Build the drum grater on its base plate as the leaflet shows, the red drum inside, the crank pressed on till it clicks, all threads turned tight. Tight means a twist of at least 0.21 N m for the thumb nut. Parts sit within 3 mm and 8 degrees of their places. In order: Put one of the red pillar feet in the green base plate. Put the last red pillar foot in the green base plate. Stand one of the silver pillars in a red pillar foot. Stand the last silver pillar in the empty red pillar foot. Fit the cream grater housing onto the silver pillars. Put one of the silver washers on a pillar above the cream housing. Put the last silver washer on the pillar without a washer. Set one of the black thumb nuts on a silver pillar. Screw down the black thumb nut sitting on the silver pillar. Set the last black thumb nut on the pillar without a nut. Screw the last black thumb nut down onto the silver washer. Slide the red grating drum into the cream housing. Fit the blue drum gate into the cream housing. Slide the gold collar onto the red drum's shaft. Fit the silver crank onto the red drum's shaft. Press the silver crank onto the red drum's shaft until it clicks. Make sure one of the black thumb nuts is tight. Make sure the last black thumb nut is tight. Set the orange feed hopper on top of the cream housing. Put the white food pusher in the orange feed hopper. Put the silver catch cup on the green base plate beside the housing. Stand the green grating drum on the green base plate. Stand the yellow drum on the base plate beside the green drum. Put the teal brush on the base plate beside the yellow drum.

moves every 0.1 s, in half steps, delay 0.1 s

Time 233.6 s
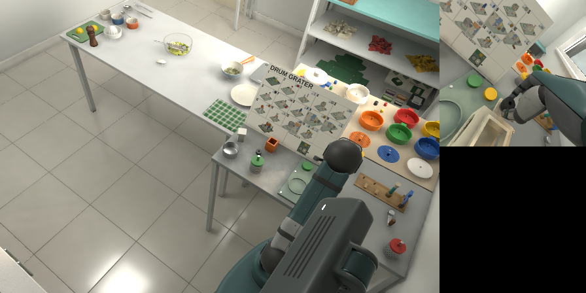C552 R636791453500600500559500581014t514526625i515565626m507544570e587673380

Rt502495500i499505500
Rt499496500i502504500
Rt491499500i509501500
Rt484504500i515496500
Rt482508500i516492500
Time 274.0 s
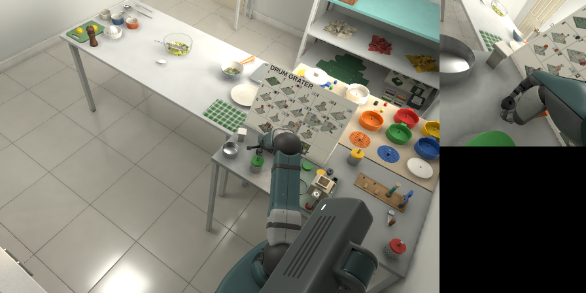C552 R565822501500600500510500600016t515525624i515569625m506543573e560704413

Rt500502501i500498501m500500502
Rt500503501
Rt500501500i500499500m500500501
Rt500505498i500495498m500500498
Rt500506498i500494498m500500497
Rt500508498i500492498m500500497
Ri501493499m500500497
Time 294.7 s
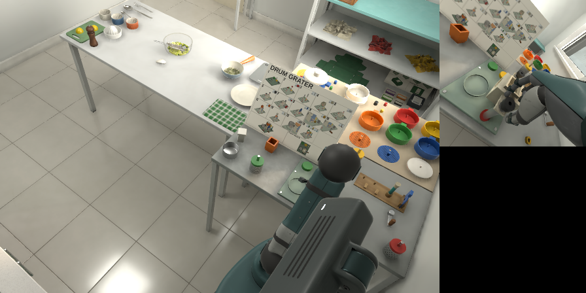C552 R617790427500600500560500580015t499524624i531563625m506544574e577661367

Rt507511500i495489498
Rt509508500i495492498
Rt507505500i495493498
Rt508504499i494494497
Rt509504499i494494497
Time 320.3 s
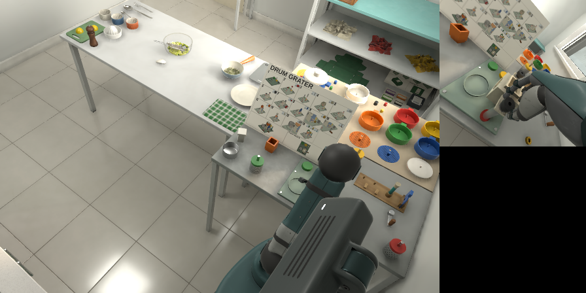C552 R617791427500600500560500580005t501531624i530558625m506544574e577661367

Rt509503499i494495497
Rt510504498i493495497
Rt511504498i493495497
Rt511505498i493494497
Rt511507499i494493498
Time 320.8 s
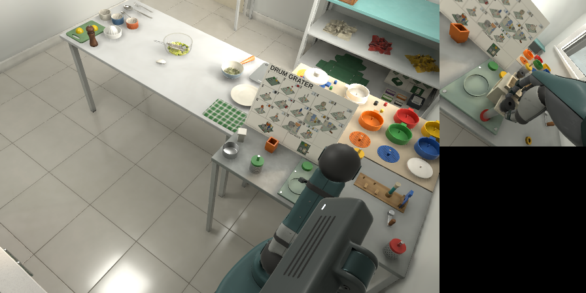C552 R617791427500600500560500580011t507526624i523562625m506544574e577661367

Rt510508498i495492498
hold
Rt504497500i498503500
Rt502494500i499505500
Rt500495500i500505500
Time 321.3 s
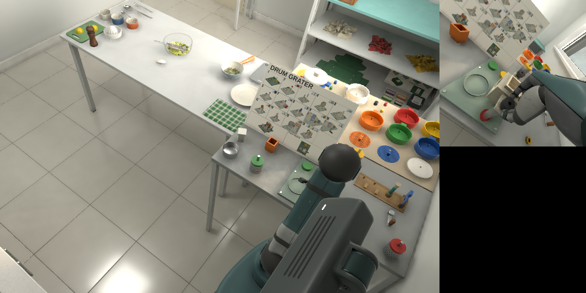C552 R617791427500600500560500580015t516524624i515564625m506544574e577661367

Rt493497500i506503500
Rt486502500i513498500
Rt483506500i516494500
Rt487508500i511492500
Rt496509500i504492499
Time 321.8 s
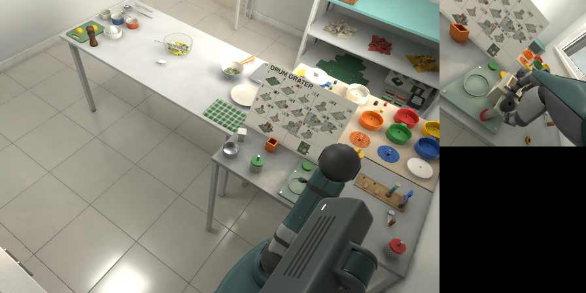C552 R617791427500600500560500580019t504521624i527566626m506544574e577661367

Rt504510499i497490498
Rt507511499i494490497
Rt508506500i495493498
Ri495494498
Rt508504500i494494498
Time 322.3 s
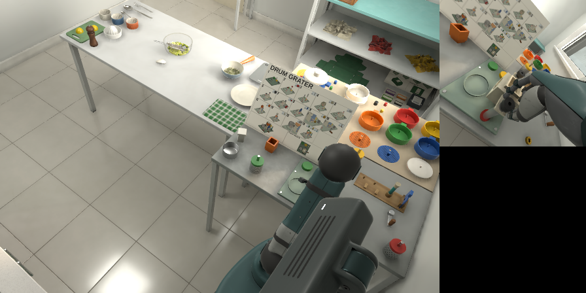C552 R617791427500600500560500580006t501530624i530558625m506544574e577661367

Rt509504499i493495498
Rt511504498i493495497
Rt512505498i493494497
Rt512506498i493493497
Rt511507499i494492498
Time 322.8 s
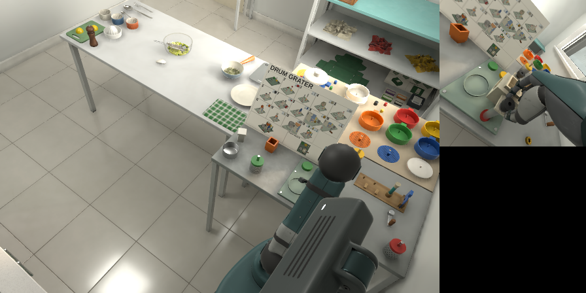C552 R617791427500600500560500580012t508526624i522563625m506544574e577661367

Rt509508498
Rt504498500i498501500
Rt502495500i499505500
Rt501495500
Rt496496500i504504500
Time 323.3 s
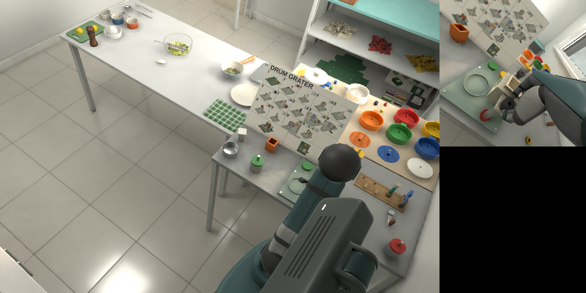C552 R617791427500600500560500580017t516522624i515565625m506544574e577661367

Rt488500500i510500500
Rt483505500i515496500
Rt484507500i514493500
Rt492509500i507492500
Rt501510500i499490499
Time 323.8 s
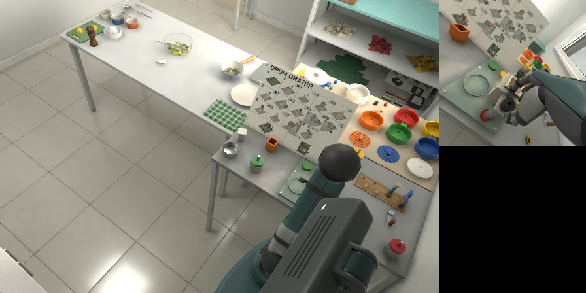C552 R617791427500600500560500580017t501522624i529565626m506544574e577661367

Rt507511499i494489497
Rt509507500
hold
Rt508504500i495494498
Rt509504499i494495498
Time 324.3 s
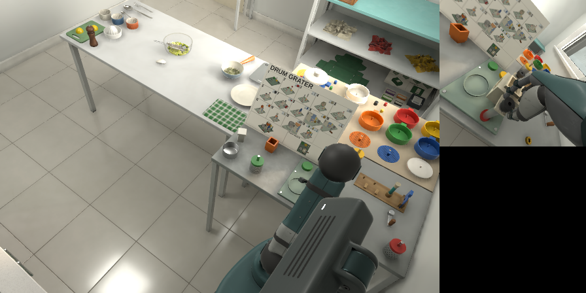C552 R617791427500600500560500580006t501530624i529558625m506544574e577661367

Rt511504498i493495497
Rt512504498i492495497
Rt512505498i492494497
Rt511507499i493493498
Rt510508498
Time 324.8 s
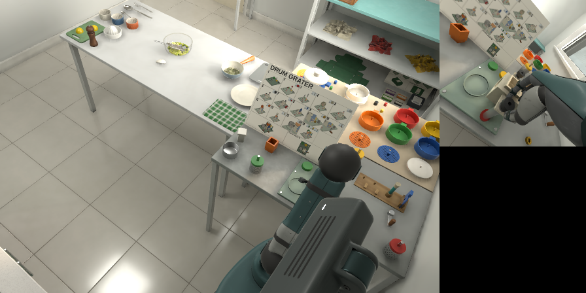C552 R617791427500600500560500580013t509525624i520563625m506544574e577661367

Rt506499500i498501500
Rt504496500i499503500
Rt503495500i499505500
Rt499496500i501504500
Rt491498500i507502500
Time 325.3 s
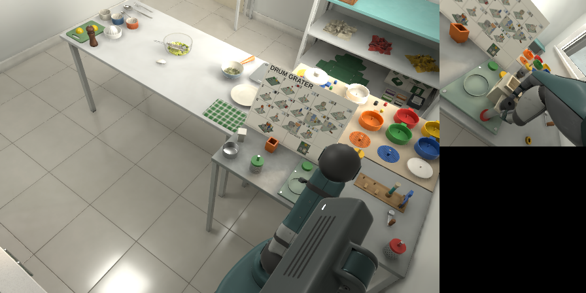C552 R617791427500600500560500580019t517521624i515566625m506544574e577661367

Rt485503500i514497500
Rt483507500i516493500
Rt489508500i510492500
Rt497509500i502491499
Rt505510500i496490498
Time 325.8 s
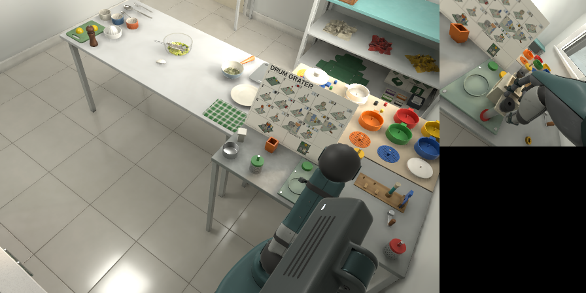C552 R617791427500600500560500580014t499524624i532563626m506544574e577661367

Rt507510499i494490497
Rt507505500i495493498
Rt507504499i495494498
Rt508504499i494495497
Rt509504499i493495498
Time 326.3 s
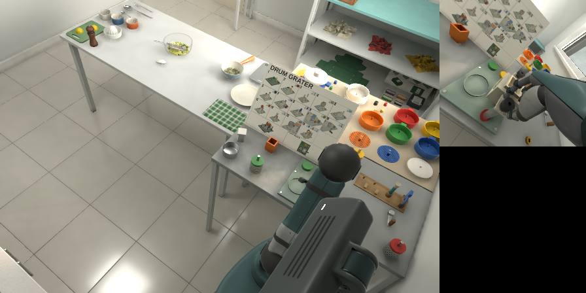C552 R617791427500600500560500580006t502530624i529559625m506544574e577661367

Rt511504499i493495498
Rt512505498i493494497
Rt511506498i493493497
Rt511508498
Ri497492498
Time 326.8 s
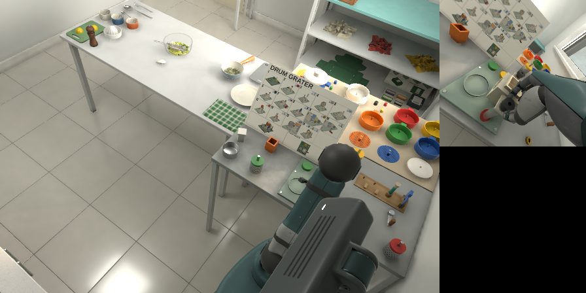C552 R617791427500600500560500580014t511524624i519563625m506544574e577661367

Rt504498500i498502500
Rt503495500i499505500
Rt501495500
R500500500t495497500i505503500
Rt487501500i512499500
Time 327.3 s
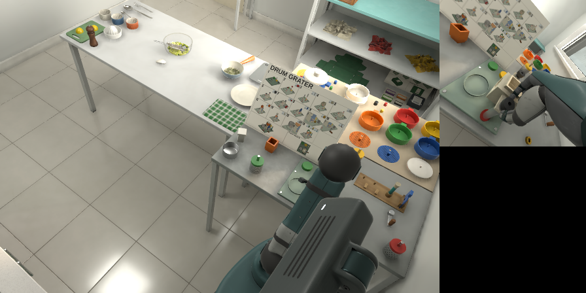C552 R617791427500600500560500580020t517520624i515567625m506544574e577661367

Rt483505500i516495500
Rt486508500i513493500
Rt494509500i505492500
Rt502510500i498491499
Rt507511499i494489497
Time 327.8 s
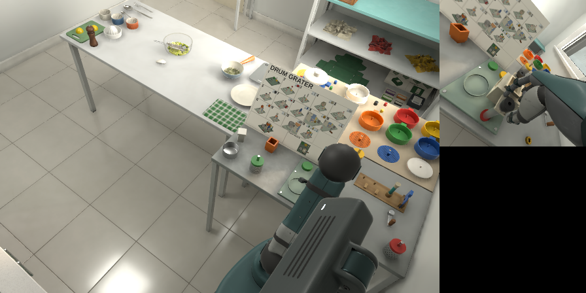C552 R617791427500600500560500580012t499526624i532562625m506544574e577661367

Rt508506500i495492498
Ri495494498
Rt508504500i494495498
Rt509504499i493495497
Rt510504498i493495497
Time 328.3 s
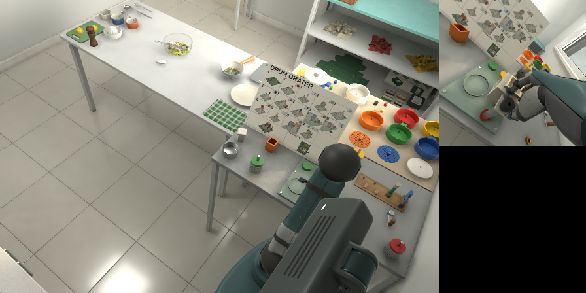C552 R617791427500600500560500580007t503529625i528559626m506544574e577661367

Rt511505498i493494497
Rt511506498i493493497
Rt511507498i494493498
Rt509508498
Rt505499500i498501500
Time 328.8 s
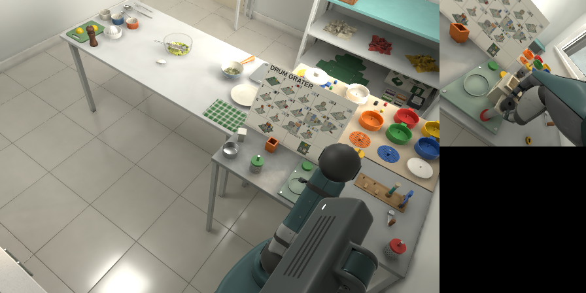C552 R617791427500600500560500580014t512524624i517563625m506544574e577661367

Rt503496500i499504500
Rt502495500i499505500
Rt497496500i502504500
Rt490499500i509501500
Rt484504500i515496500
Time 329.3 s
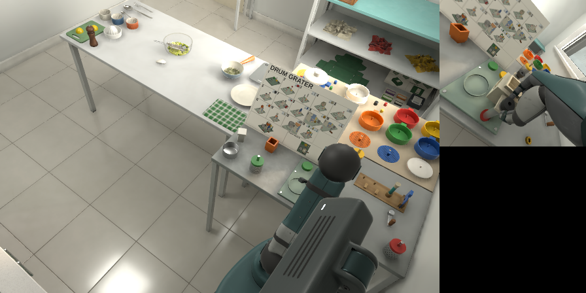C552 R617791427500600500560500580021t516520624i515568625m506544574e577661367

Rt484507500i515493500
Rt490508500i508492500
Rt499509500i500491499
Rt506511499i495490497
Rt507510499i494490497
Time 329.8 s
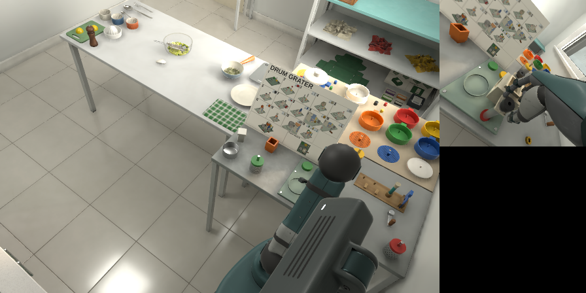C552 R617791427500600500560500580010t499527624i532560626m506544574e577661367

Rt507505500i495493498
Rt508504500i495494498
Rt509503499i494495497
Rt510504498i493495497
Rt511504498i492495497
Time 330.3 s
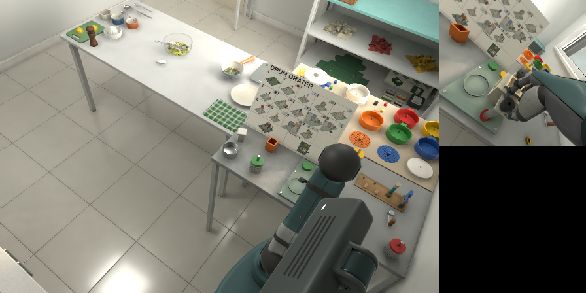C552 R617791427500600500560500580008t503529624i528560625m506544574e577661367

R499500498t511505499i492494498
Rt511507499i494493498
Rt510508498i496492498
hold
Rt504496500i498502500
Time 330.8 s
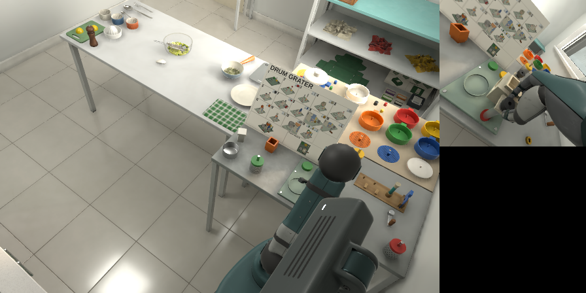C552 R617791426500600500560500580014t513525624i517564625m506544574e577661367

Rt502494500i498505500
Rt500494500i500505500
Rt493497500i506503500
Rt486502500i513498500
Rt483506500i516494500
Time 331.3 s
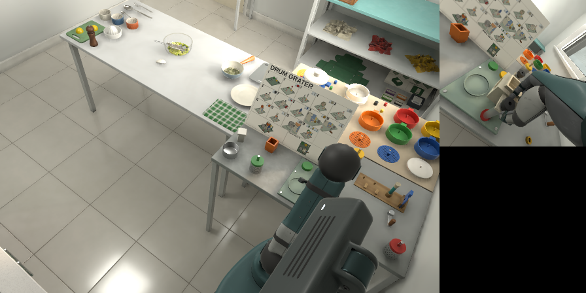C552 R617791426500600500560500580022t515519624i516568625m506544574e577661367

Rt487508500i511492500
Rt496509500i504492499
Rt504510499i497490498
Rt507511499i494490497
Rt508506500i495492498
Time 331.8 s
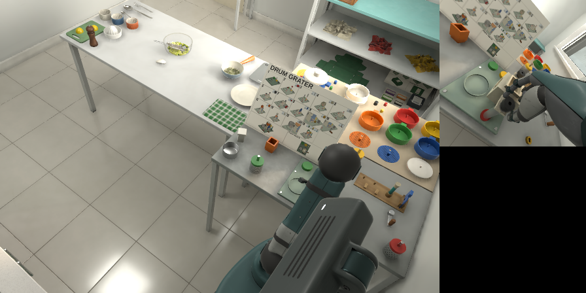C552 R617791427500600500560500580008t500529624i531559625m506544574e577661367

Ri495493498
Rt508504500i494494498
Rt509504499i493494497
Rt510504498i492494497
Rt512505498i493494497
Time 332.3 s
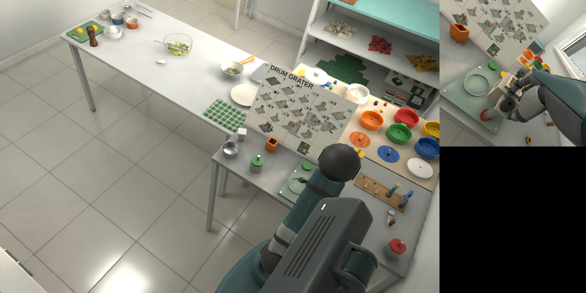C552 R617791427500600500560500580010t504528624i526561626m506544574e577661367

Rt512506498i493493497
Rt511507498i495492497
hold
Rt504498500i498501500
Rt502495500i498504500
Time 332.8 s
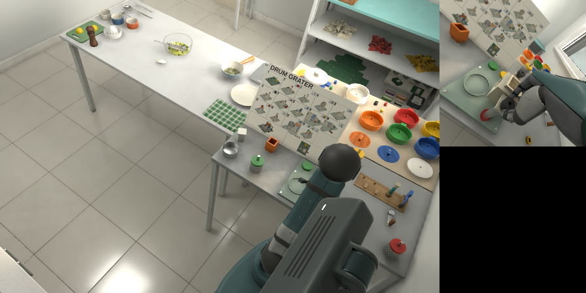C552 R617791426500600500560500580015t515524624i516564625m506544574e577661367

Rt501494500i498505500
Rt496496500i503503500
Rt488500500i510500500
Rt483505500i515495500
Rt485507500i515493500
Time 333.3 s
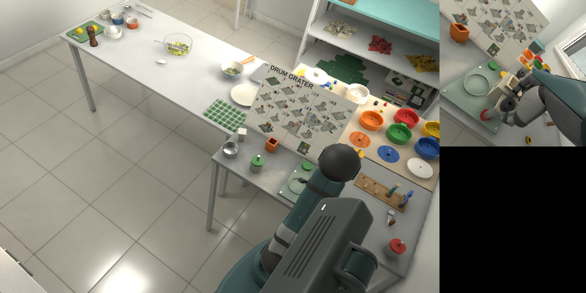C552 R617791426500600500560500580021t509519624i521568625m506544574e577661367

Rt493508500i508492500
Rt501510500i500491499
Rt506511499i494489497
Rt508507500i494492498
R500500500
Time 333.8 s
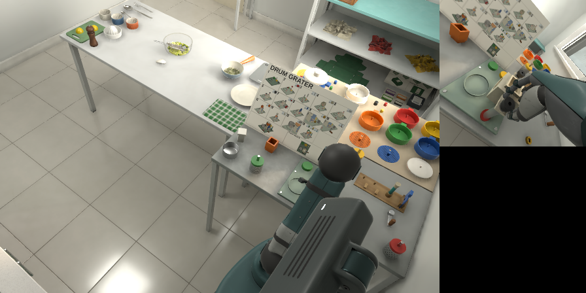C552 R617791427500600500560500580006t501530624i530558625m506544574e577661367

Rt508504500i495494498
Rt509504499i494494497
Rt510504499i493495497
Rt511504498i492495497
Rt511506498i492494497
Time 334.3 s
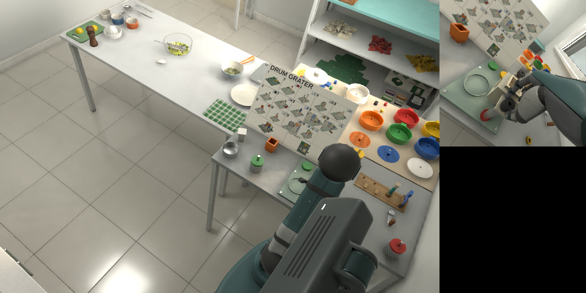C552 R617791427500600500560500580011t506527624i525561625m506544574e577661367

Rt511507498i493493498
Rt510508498
Rt506499500i497501500
Rt504496500i499503500
Rt503495500i499505500
